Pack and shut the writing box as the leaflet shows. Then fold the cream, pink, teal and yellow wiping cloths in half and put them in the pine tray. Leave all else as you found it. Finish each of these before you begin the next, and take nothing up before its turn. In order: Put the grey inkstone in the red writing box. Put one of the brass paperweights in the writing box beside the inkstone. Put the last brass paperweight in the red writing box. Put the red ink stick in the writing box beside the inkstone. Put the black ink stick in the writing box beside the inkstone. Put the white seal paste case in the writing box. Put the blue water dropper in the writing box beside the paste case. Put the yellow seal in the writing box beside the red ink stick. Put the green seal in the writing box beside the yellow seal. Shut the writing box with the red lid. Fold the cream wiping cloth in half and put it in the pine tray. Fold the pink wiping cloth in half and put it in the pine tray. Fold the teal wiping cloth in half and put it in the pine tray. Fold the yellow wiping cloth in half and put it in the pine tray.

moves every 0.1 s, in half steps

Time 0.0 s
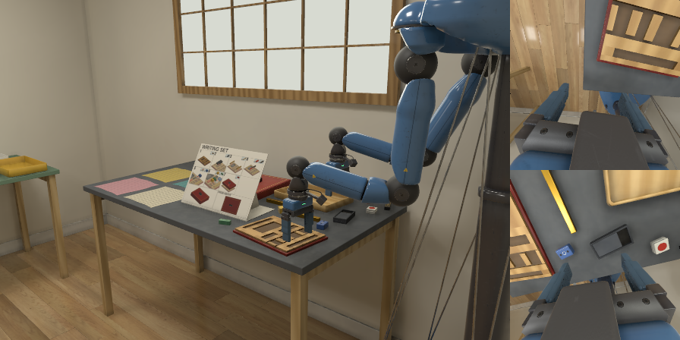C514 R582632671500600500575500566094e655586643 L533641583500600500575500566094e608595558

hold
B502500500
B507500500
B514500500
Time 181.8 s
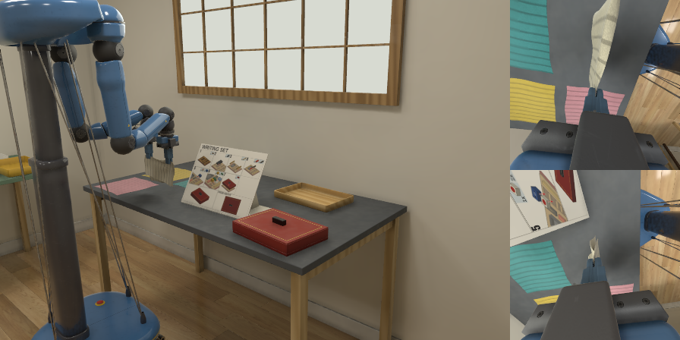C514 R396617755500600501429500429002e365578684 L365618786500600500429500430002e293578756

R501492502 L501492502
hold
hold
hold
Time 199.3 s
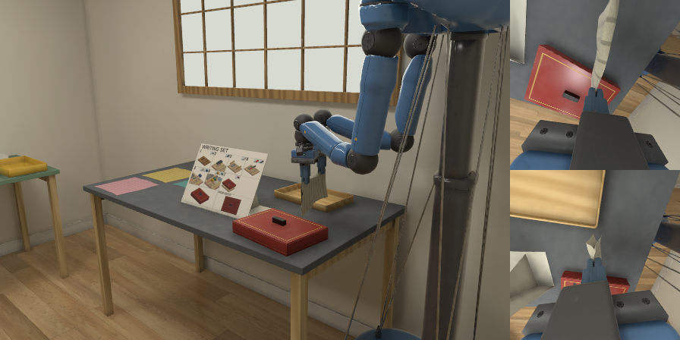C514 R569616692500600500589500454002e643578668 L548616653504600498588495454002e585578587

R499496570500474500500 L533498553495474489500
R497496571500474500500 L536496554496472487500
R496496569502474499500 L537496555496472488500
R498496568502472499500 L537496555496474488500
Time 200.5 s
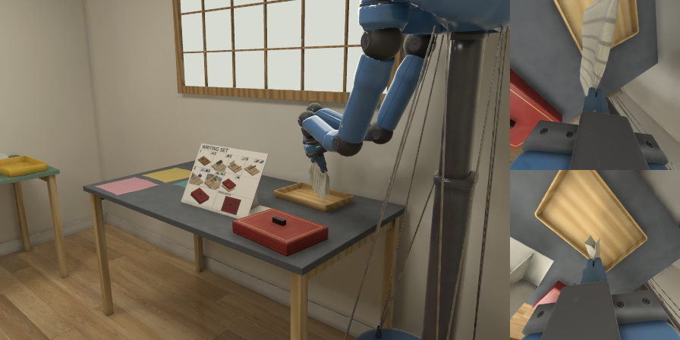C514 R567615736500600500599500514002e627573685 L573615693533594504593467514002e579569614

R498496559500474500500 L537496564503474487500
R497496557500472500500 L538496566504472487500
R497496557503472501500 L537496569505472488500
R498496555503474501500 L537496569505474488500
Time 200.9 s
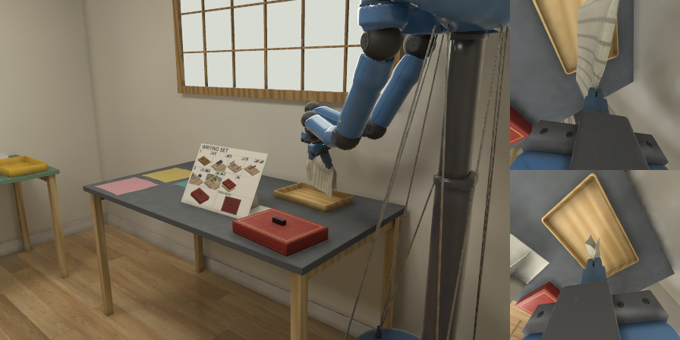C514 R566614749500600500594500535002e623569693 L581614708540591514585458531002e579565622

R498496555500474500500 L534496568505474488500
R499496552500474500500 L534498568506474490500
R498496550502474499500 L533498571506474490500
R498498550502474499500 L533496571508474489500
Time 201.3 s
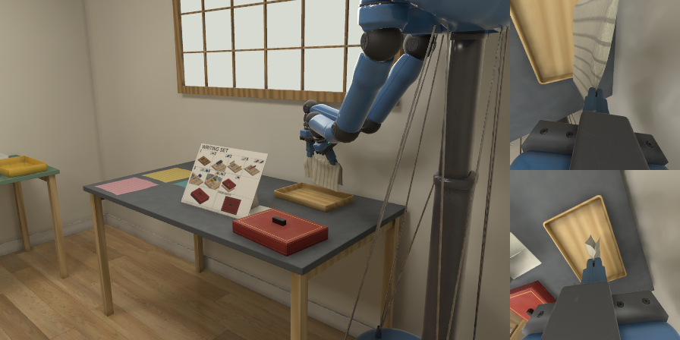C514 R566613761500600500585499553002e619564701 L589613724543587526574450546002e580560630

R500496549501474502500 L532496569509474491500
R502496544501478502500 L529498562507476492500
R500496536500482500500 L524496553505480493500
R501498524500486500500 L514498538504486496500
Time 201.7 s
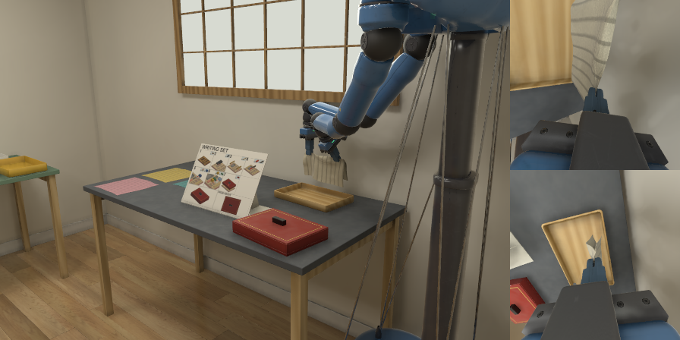C514 R566613770500600500575500566002e617560708 L595613737543583537562444555002e582555636

R500498513502492499500 L509500522504492498500
R498498505 L504500509
hold
R500498500501500502500
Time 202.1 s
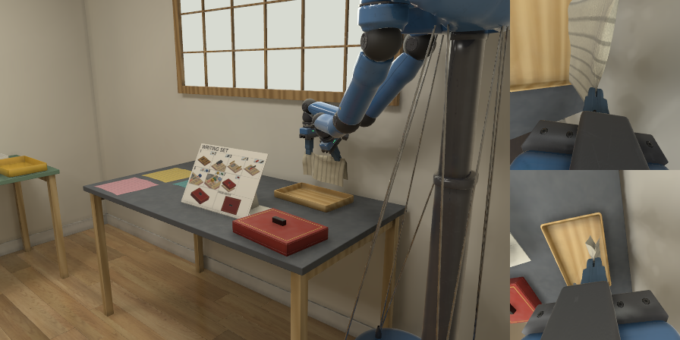C514 R566613771500600501574499568002e616558709 L595613739542582539560443556002e583553638

hold
R500500500
R500510500e498508501 L500508500e501512497
R500526500e498524501 L500526500e501528497
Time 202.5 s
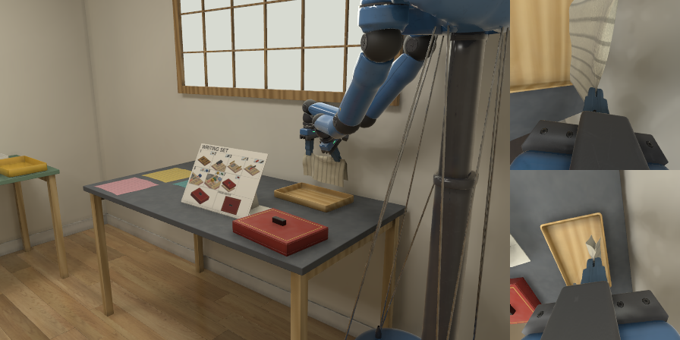C514 R566615771500600501574500568002e617559709 L595615739542582539560443555002e583554638

R500540500e498538501 L500542500e499540498
R500548500e498542501 L500548500e500544500
R500550500e500542500 L500548500e500544500
R499546498e498540501 L500546500e499544498
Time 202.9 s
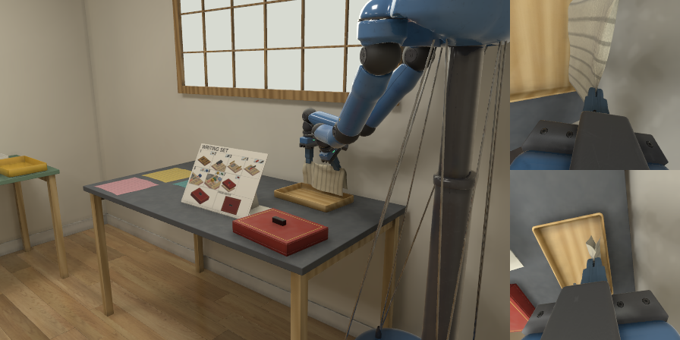C514 R566626771500600501574500568002e617569709 L595626739542582539560443556002e583563638

R499538498e498540501 L502540499e499544498
R500526500e499540503 L502528499e500546496
R500510500
hold
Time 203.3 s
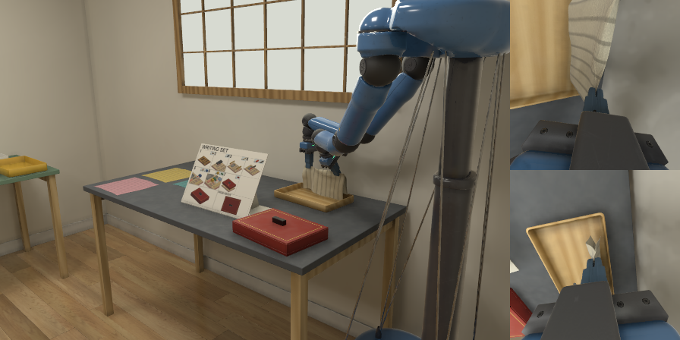C514 R566630771500600501574500568002e617577709 L595630739542582539560443555002e583571638

hold
hold
hold
hold
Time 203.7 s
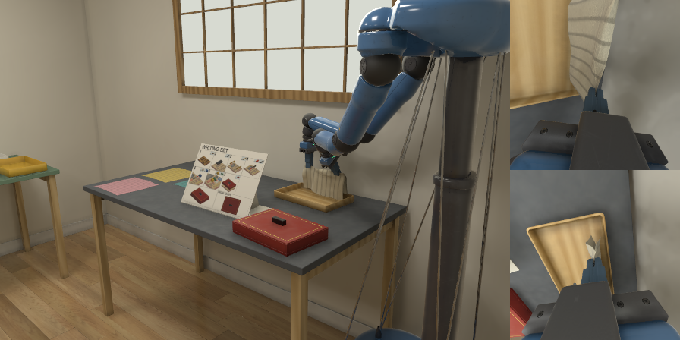C514 R566630771500600501574500568002e617576709 L595630739542582539560443555002e583571638

hold
hold
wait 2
R498502496499498498500 L498502496
R495506494 L495504494500498500500
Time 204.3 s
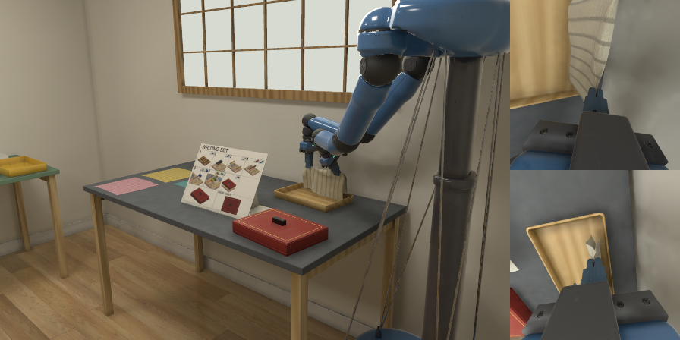C514 R566630771500600500573499568002e616576709 L595631739542582539560443556002e583571638

R488510490 L488508490499498503500
R485512487 L484512486
R480516483 L479516481497500504500
R477518480498500501500 L477520480496500504500
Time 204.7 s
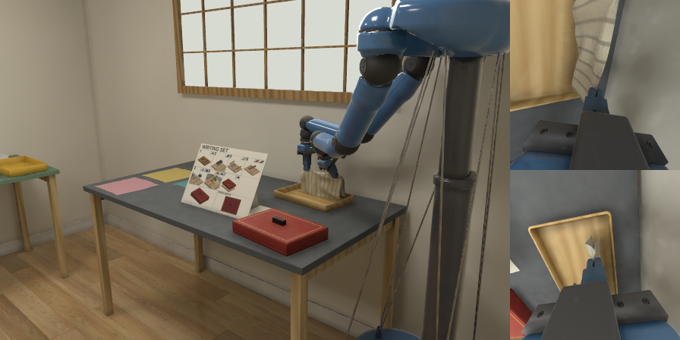C514 R563633769501600500573499568002e615576708 L592633736541583538561444556002e582573635

R477520480 L477520480
R477520480 L479520479497502504500
R479520479 L479520479496502504500
R479520479 L479522479496500504500
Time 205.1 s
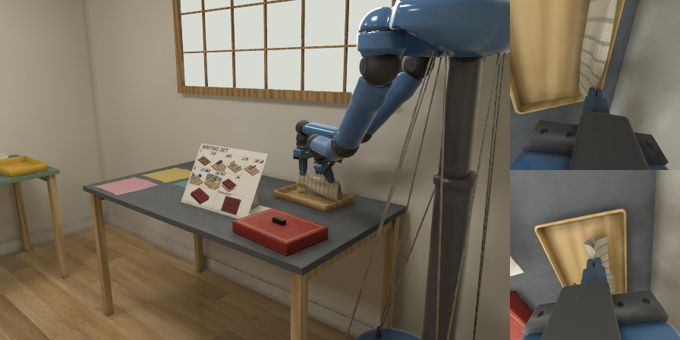C514 R558637764501600499573500568002e612575707 L587637732538585536563448557002e580575633

R479522479 L479524479496500504500
R477522480 L479522479
R479522481 L479522481497500504500
R479522481 L479522481496500504500
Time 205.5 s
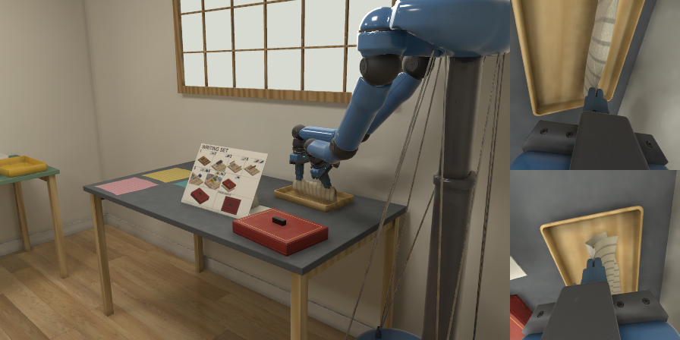C514 R552643759501600499573500568002e610575705 L582643727536587533564451559002e579576631

R479522481 L479524481496500504500
R480522483 L479524481
R480524483 L480524483497498504500
R480526483 L482526482496500504500
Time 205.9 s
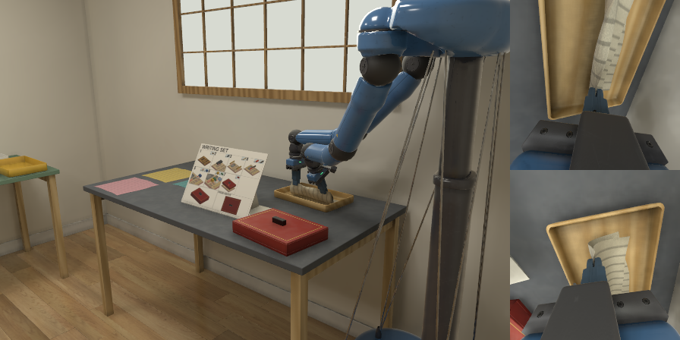C514 R548648755501600499573500568002e607573705 L577648723533589531565455561002e578577630

R482526482 L482526482
R483524484 L483526484497500504500
R484522486 L484524486
R487520487 L487520487496500502500
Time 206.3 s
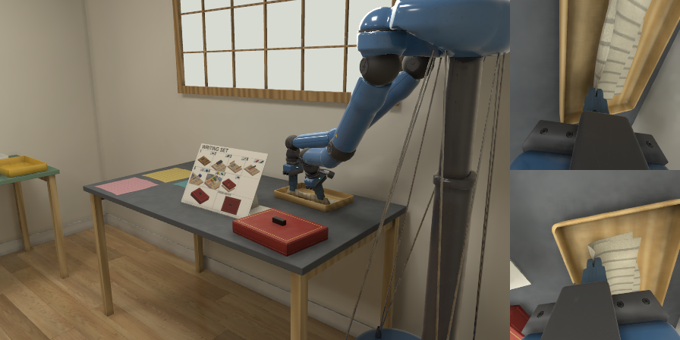C514 R544654752501600499573500568002e603570705 L573654720531591529567458561002e577577629

R491514491 L491514491
R493508495 L496508496499500503500
hold
L499500498
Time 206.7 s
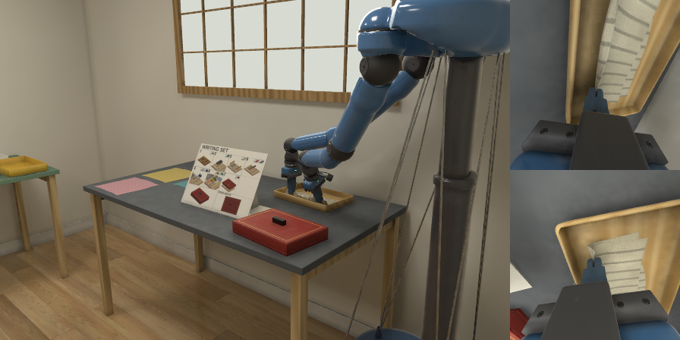C514 R542656750501600499573500568002e601568705 L572657718530591528567459562002e576577629

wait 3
R500500500500500500526 L502500499500500500526
hold
hold
L500498500
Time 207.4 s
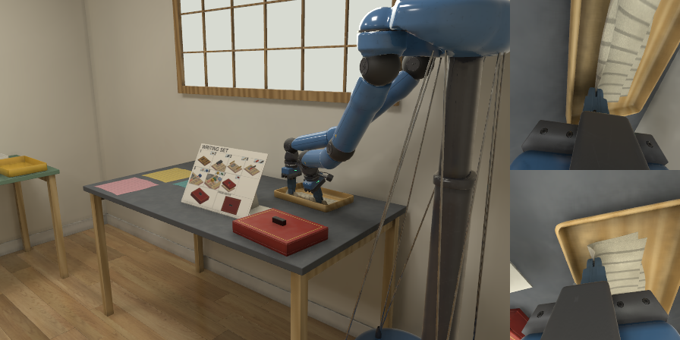C514 R542657750500600499573500568003e601568705 L572657718530591528567459562003e576577629

hold
hold
hold
hold
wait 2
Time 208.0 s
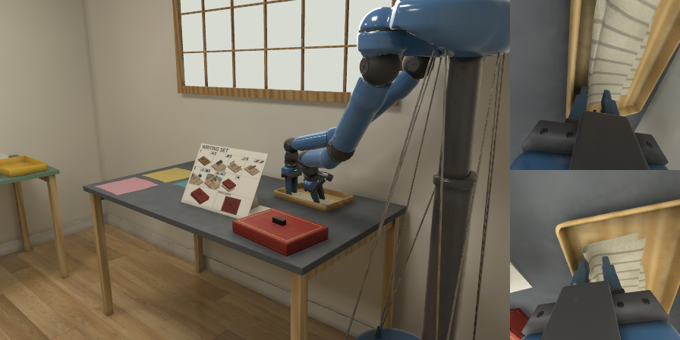C514 R542656750500600499573500568028e601568705 L572657718530591528567459562028e576577629

R502494499501502502500 L500494500499500498500
R500486500 L500486500
R499476498 L499474498
R498464496 L500466496502500499500
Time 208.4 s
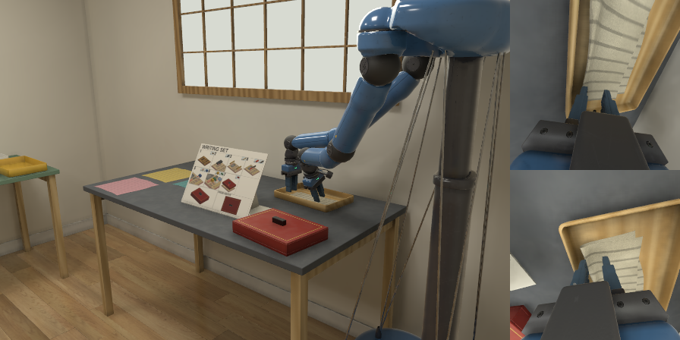C514 R542652750500600500574501568028e603571704 L572652718530591528567459562028e576578628

R499456494502502499500 L497456495
R500452491 L496452488501502497500
R499452489500502500500 L496450487
R499454489500504500500 L495454485500504500500
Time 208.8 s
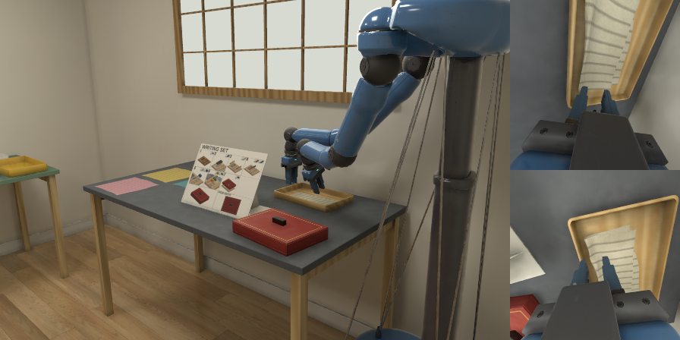C514 R542642748500600501575500566028e606574701 L571642716532590528567457561028e577581624

R497456490 L496458487
R499464489499502498500 L496464488
R501476493497502499500 L498474492499502498500
R500484496 L500484496
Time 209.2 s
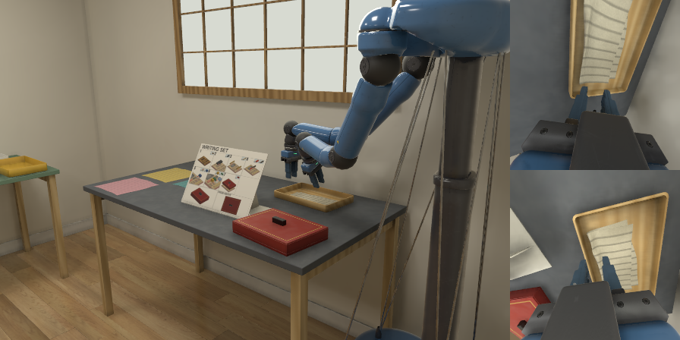C514 R542635747500600500576500565028e606576699 L570635714532590528568457559028e577582622

L499492498
hold
hold
hold
hold
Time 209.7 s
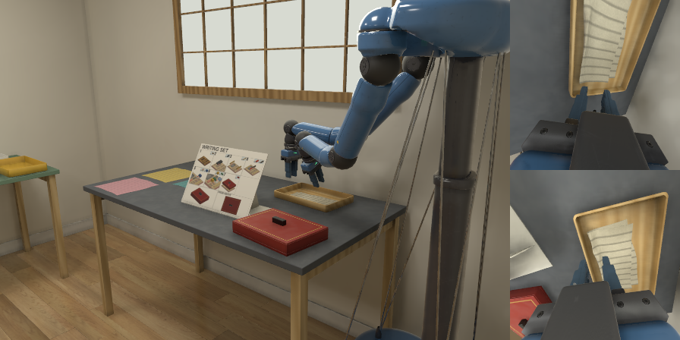C514 R542635747500600500576500565028e606576699 L570635713533590528568457559028e577582622

R505500497500500500472 L497500495501504502517
R512502496 L494498487500508504500
R522504496 L489496474499514507500
R533506495 L483496462501520511500
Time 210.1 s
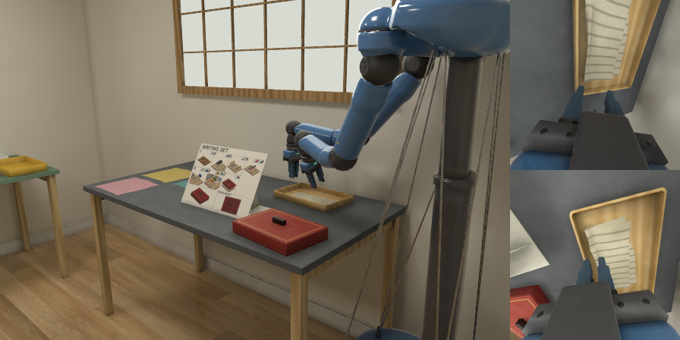C514 R545635746500600500576500565007e608577698 L568634709531592525575460553045e577583620

R542508490 L479496453500524513500
R547508490502498499500 L477494449498528514500
R548510489 L475494445498528514500
R548510489 L473494446501528515500
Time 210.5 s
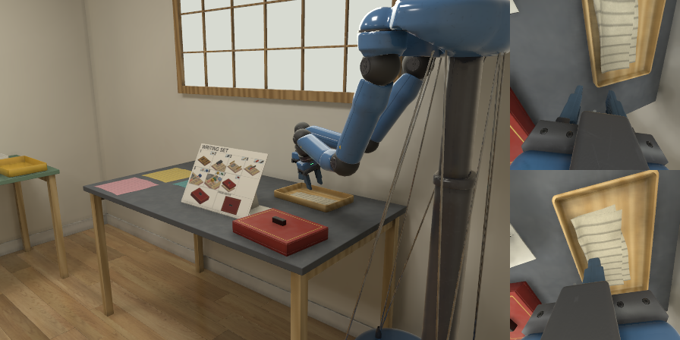C514 R555637744500600501575500566000e616584694 L563633698525595519588469537045e577586614

R548512489 L473494446499530516500
R547512488 L474494448498530514500
R547512486500498500500 L474494448498528514500
R546512484 L475496445499528516500
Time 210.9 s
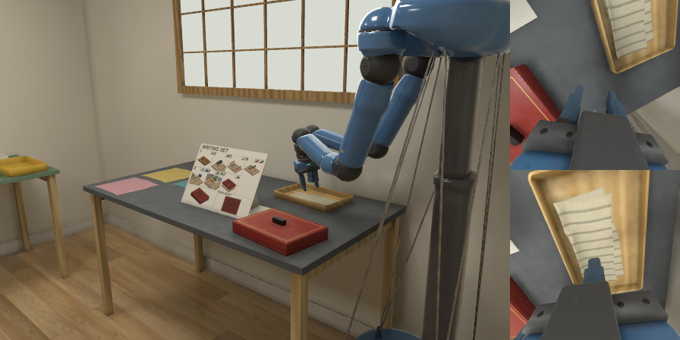C514 R566640741500600501575500566000e625589689 L557632686518597514597480516045e578589607

R544512480 L478498446500530513500
R543514479 L478500446500530513500
R540516478 L479500445497530513500
R538516474 L482500446496530509500
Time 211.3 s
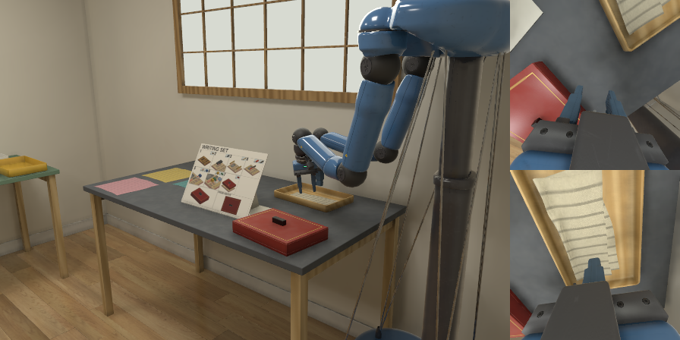C514 R575643736500600501575500566000e633592683 L552631674511599510599489493045e580592600

R538516472 L482502446496530509500
R538518472 L484506445496532509500
R536520473 L484506445496532509500
R533522472 L484506445496530509500
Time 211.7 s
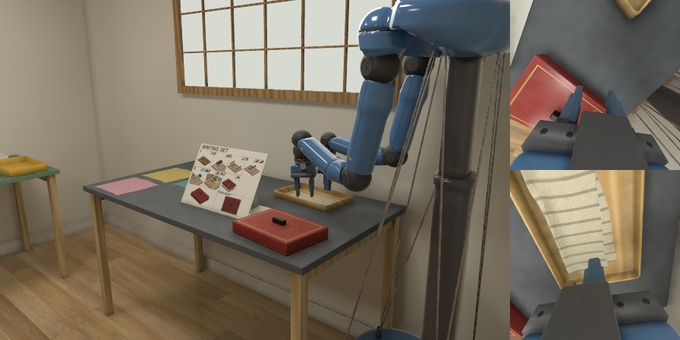C514 R583648730500600501575500566000e641595676 L548633662506600505595495470045e582594593

R531528473 L486506445495530507500
R527534478 L484506445495530507500
R516536487 L485504452497528508500
R504534496 L488504457497524508500
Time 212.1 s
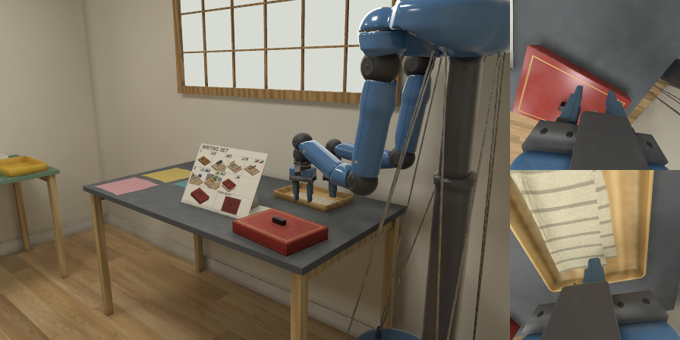C514 R588654726500600501575500566000e646596671 L545634652502600502587499451045e586596586

R500526500 L492504470498518505500
R500516500 L495502485499510503500
L498500492498504501500
hold
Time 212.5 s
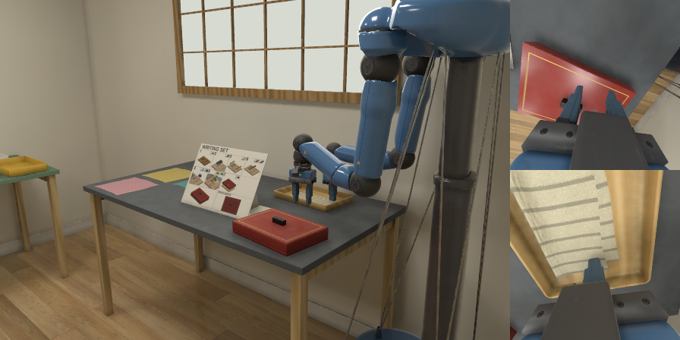C514 R588658726500600500575500566000e646596671 L544634647499600500583501444045e587596583

L500500500
R500500500
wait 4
R500500500
hold
hold
R500500500
hold
hold
R500500500
hold
hold
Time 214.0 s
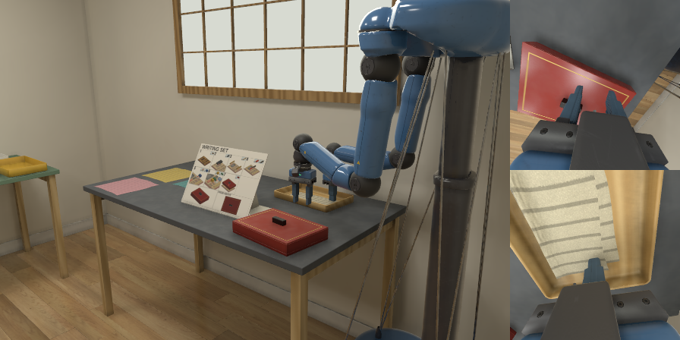C514 R588659726500600501575500566000e646596671 L544634647499600500583501444045e587596583

hold
R500502500
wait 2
R502500499
R502502499
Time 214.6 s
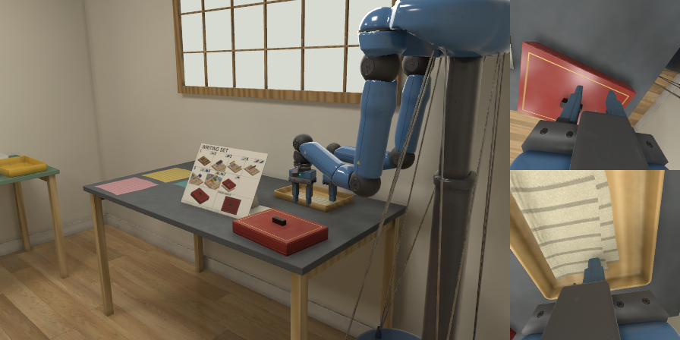C514 R588659726500600501575500566000e646596671 L544634647499600500583501444045e587596583

hold
R500502500
hold
hold
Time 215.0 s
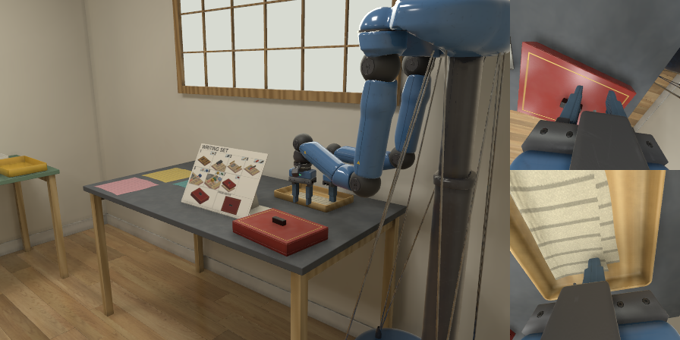C514 R588659726500600501575500566000e646596671 L544634647499600500583501444045e587596583

R500502500
R502502504500498500500
R504502507500496500500
R504502509500496500500
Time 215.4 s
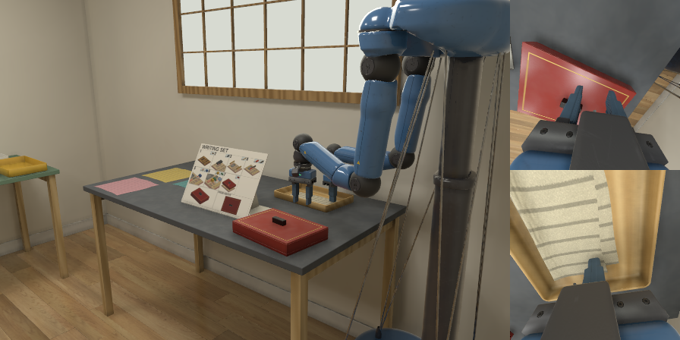C514 R588660727500600501574500567000e646596671 L544634647499600500583501444045e587596583

R503502510500496500500
R504500512500496500500
R504500512500494500500
R503502510500494500500
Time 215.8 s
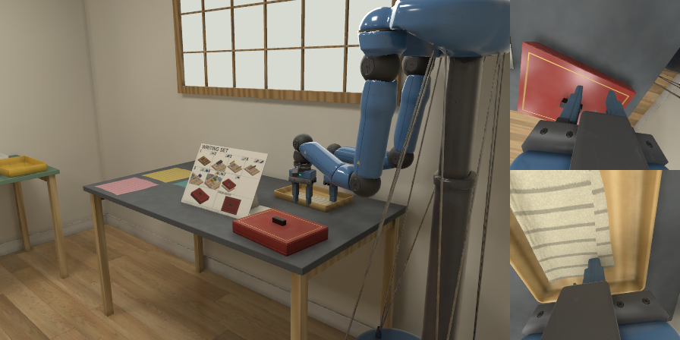C514 R589660729500600500571500570000e645596672 L544634647499600500583501444045e587596583

R504504509500496500500
R504506509500496500500
R504504509500496500500
R503502505
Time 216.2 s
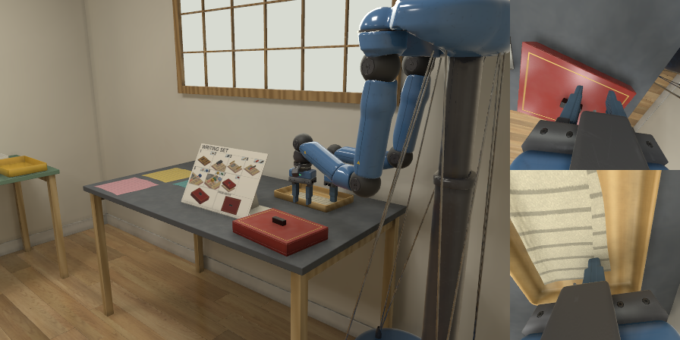C514 R590661731500600500569500572000e645596673 L544634647499600500583501444045e587596583

hold
R500500500
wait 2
R500498496500502500500
R497496490500504500500
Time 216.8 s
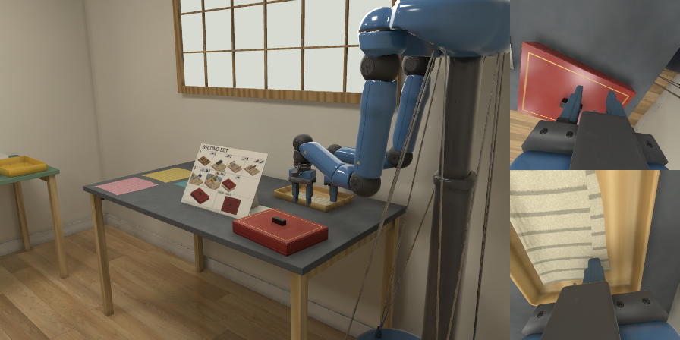C514 R590661731500600500569500572000e645596673 L544634647499600500583501444045e587596583

R494496483500508500500
R494498479500510500500
R496500482500508500500
R496502487500506500500
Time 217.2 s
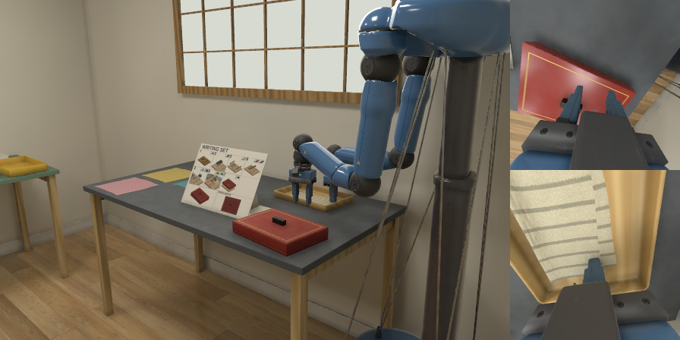C514 R589661727500600500574500568000e646596672 L544634647499600500583501444045e587596583

hold
hold
hold
R500502500
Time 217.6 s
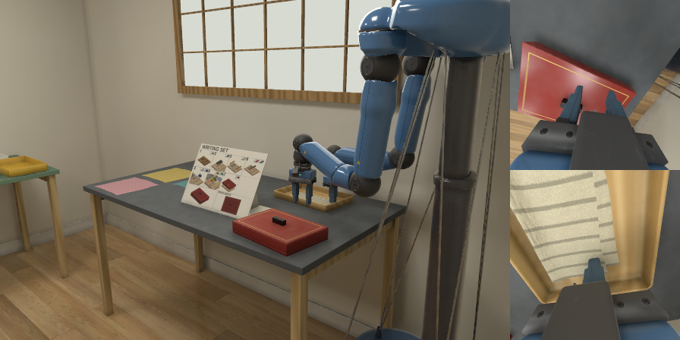C514 R588661727500600500574500567000e646596671 L544634647499600500583501444045e587596583

hold
R500504500
hold
hold
hold
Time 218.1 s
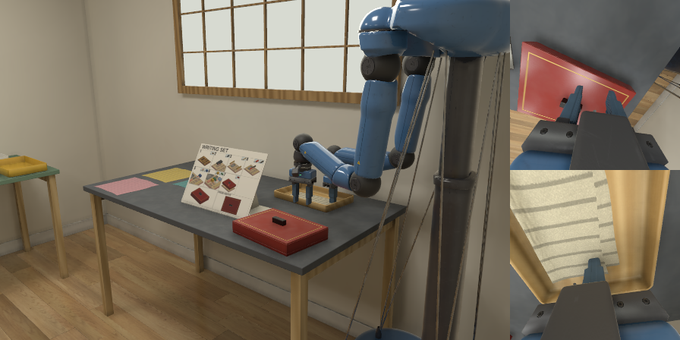C514 R588662727500600500574500567000e646596671 L544634647499600500583501444045e587596583

R500506500
hold
R500504500
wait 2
R501504502
R503504505500498500500
R504504509500496500500
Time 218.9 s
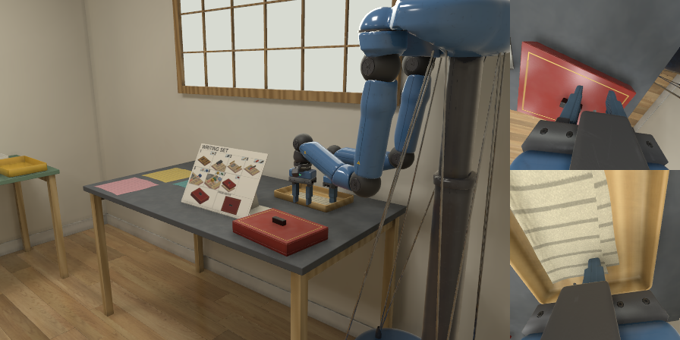C514 R588662727500600500574500567000e646596672 L544634647499600500583501444045e587596583

R505504511500494500500
R505504511
R505504511500496500500
R505504511500494500500
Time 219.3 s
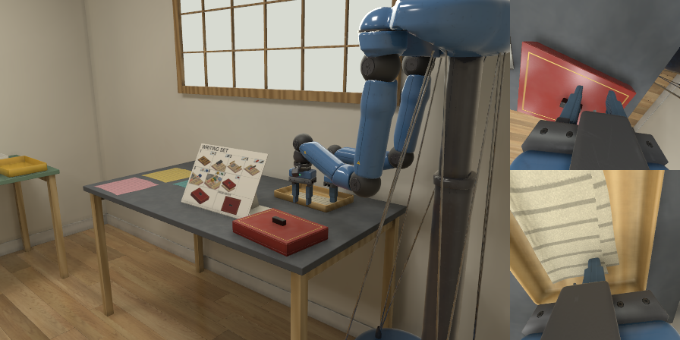C514 R589662729500600500571500570000e645596672 L544634647499600500583501444045e587596583

R504502512
R504502513500496500500
R506502513500494500500
R504502509
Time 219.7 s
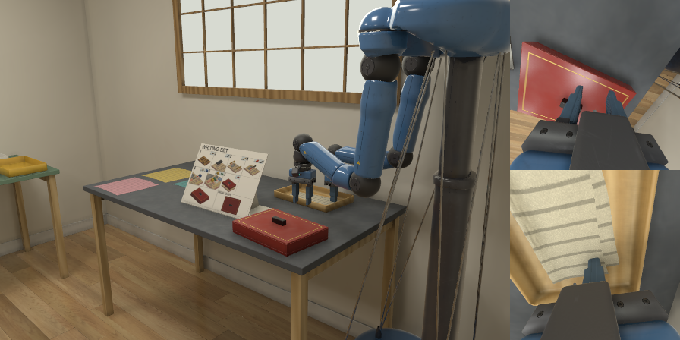C514 R590662732500600500569500573000e645596673 L544634647499600500583501444045e587596583

hold
hold
hold
R500490500
R500478500
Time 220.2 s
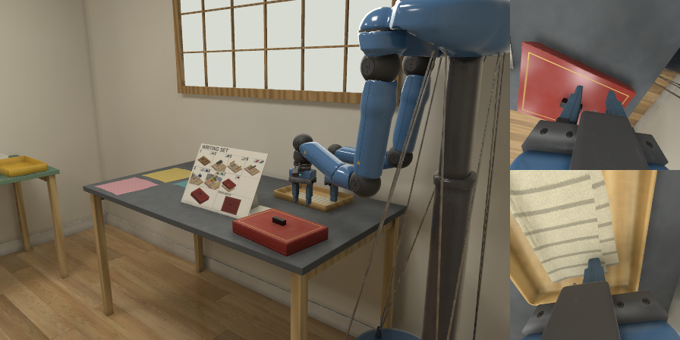C514 R590661732500600500569500573000e645596674 L544634647499600500583501444045e587596583

R500456500
R500438496500500500540
R495432485500506500540
R488438472499512498540
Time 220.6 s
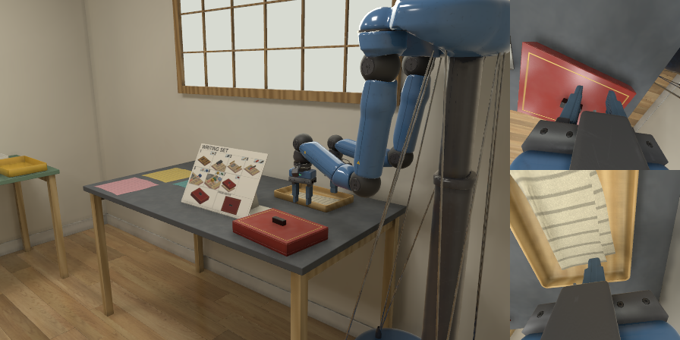C514 R590649731499600500570500572000e645596673 L544634647499600500583500444045e587596583

R487458469499522498540
R485478470500532500540
R484486468500536500533
R484488463500534500500
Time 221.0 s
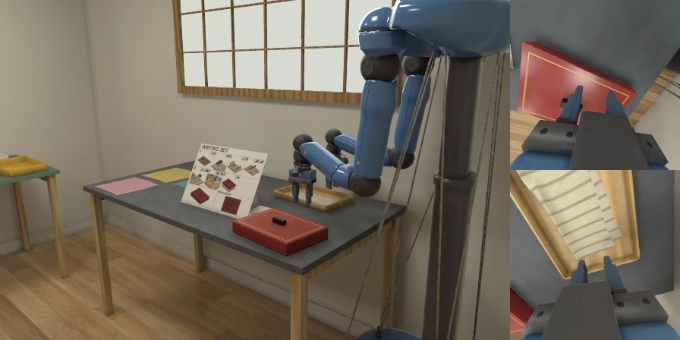C514 R586642724500600501584500555041e646596671 L544634647499600500583500444045e587596583

R484492459500534500500
R481492458500536500500
R481492458500536500500
R481494458498534501500
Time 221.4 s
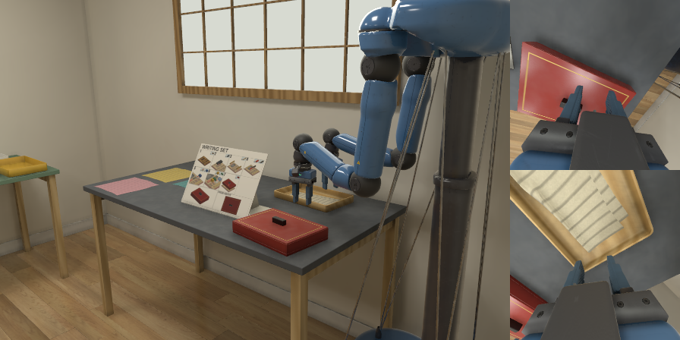C514 R582640714501600501595499530045e647596669 L544634647499600500583501444045e587596583

R481494458498534501500
R481492458500536500500
R481492458500536500500
R481492458500536500500
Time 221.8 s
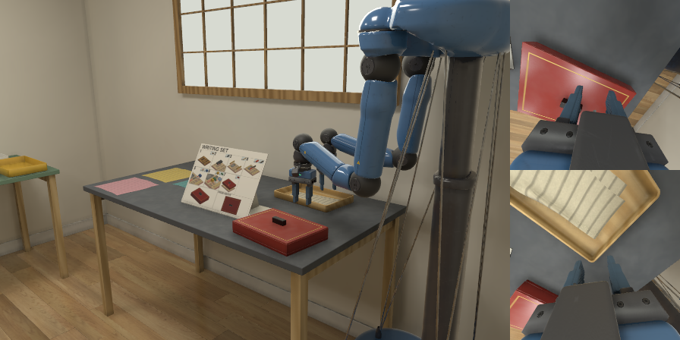C514 R578639705501600501600499504045e647596668 L544634647499600500583501444045e587596583

R483492457500536500500
R483492457498534501500
R481494458498534501500
R481492458500536500500
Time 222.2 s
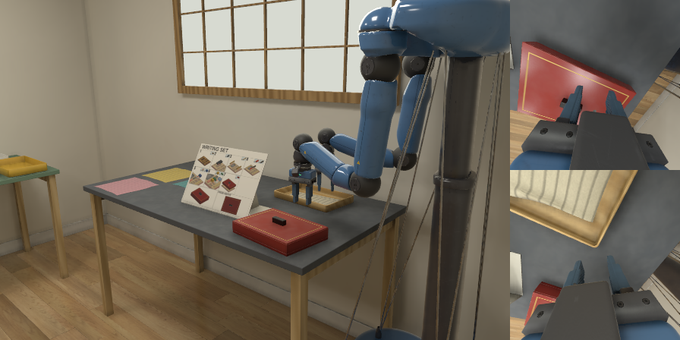C514 R574637696501600500597499477045e646596667 L544634647499600500583501444045e587596583

R481492458500536500500
R481492458500534500500
R483494462500532500500
R487494469498528501500
